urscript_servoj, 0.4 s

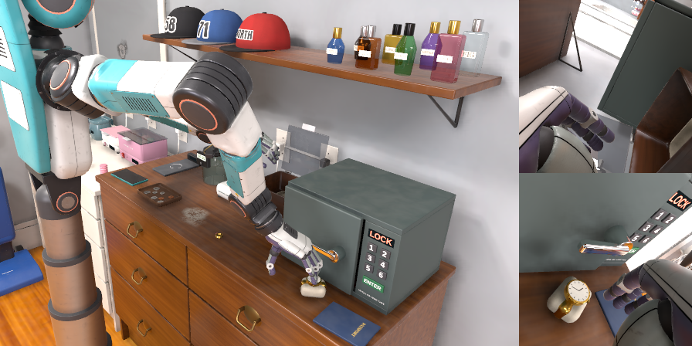R joints -34 104 -20 115 -162 47 -52, 330 -519 83, 0 0 -100, 66 -75 0, 82, tips 15 -1 122, 21 95 121, 4 96 123, -12 97 120, -28 95 102. L joints 65 18 -90 75 -149 -1 -167, 599 -160 182, 53 -45 -72, -9 81 -58, 36, tips 15 -22 122, 21 -73 123, 4 -73 123, -12 -74 120, -28 -75 108. Torso joints 539. Camera -318 -1053 687, 65 66 -39, 72 -69 3
servoj([-0.5954, 1.8067, -0.3424, 2.0150, -2.8260, 0.8257, -0.9123]) # right
rq_move(31) # right
set_thumb([0.015, -0.001, 0.122]) # right
set_index([0.021, 0.095, 0.121]) # right
set_middle([0.004, 0.096, 0.123]) # right
set_ring([-0.012, 0.097, 0.120]) # right
set_little([-0.028, 0.095, 0.102]) # right
servoj([1.1354, 0.3058, -1.5744, 1.3175, -2.6020, -0.0089, -2.9071]) # left
rq_move(156) # left
set_thumb([0.015, -0.022, 0.122]) # left
set_index([0.021, -0.073, 0.123]) # left
set_middle([0.004, -0.073, 0.123]) # left
set_ring([-0.012, -0.074, 0.120]) # left
set_little([-0.028, -0.075, 0.108]) # left
set_torso([0.539])

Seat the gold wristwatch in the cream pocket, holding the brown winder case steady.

servoj([-0.5898, 1.7917, -0.3400, 2.0014, -2.8213, 0.8206, -0.9008]) # right
set_little([-0.028, 0.096, 0.102]) # right
servoj([1.1186, 0.3077, -1.5631, 1.3232, -2.6106, -0.0043, -2.9156]) # left
set_ring([-0.012, -0.073, 0.120]) # left
set_little([-0.027, -0.075, 0.108]) # left
